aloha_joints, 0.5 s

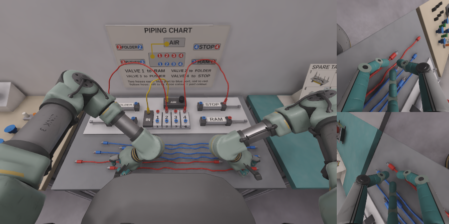R joints 79 36 -131 124 104 -125 55, 319 -342 52, 0 -66 -75, 0 75 -66, 21, tips 0 -18 147, 16 9 146, -16 9 146. L joints 83 10 -134 117 115 -114 60, 321 213 52, 1 67 -74, 2 74 67, 21, tips 0 19 146, 16 -9 147, -16 -9 146. Torso joints 459. Base. Head 0 50. Camera 103 -1 670, 64 0 -77, 0 -100 0
[1.456, 0.175, -2.337, 2.042, 2.006, -1.985, 1.055, 0.15, 0.000, 0.019, 0.146, 0.016, -0.009, 0.147, -0.016, -0.009, 0.146, 1.387, 0.630, -2.278, 2.172, 1.807, -2.176, 0.956, 0.15, 0.000, -0.018, 0.147, 0.016, 0.009, 0.146, -0.016, 0.009, 0.146, 0.459, 0.000, 0.000, 0.000, 0.000, 0.874]

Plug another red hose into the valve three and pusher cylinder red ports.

[1.346, 0.255, -2.313, 1.986, 1.924, -2.048, 1.041, 0.15, 0.000, 0.019, 0.146, 0.016, -0.009, 0.147, -0.016, -0.009, 0.146, 1.242, 0.712, -2.202, 2.109, 1.669, -2.223, 0.858, 0.15, 0.000, -0.018, 0.147, 0.016, 0.009, 0.146, -0.016, 0.009, 0.146, 0.460, 0.000, 0.000, 0.000, -0.001, 0.873]
